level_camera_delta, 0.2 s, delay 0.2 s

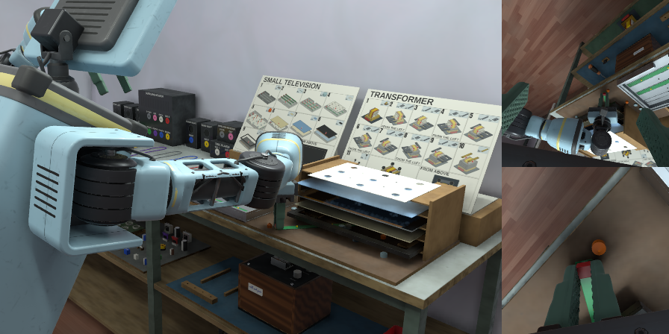R 88 525 1299, 1 100 -4, -20 4 98, 13. L -331 180 1300, 44 88 -19, 25 9 96, 110. Base. Camera 1353, 1 28 96, 100 -3 0

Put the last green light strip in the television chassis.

R507499500500525500494 L500500500 B500500500
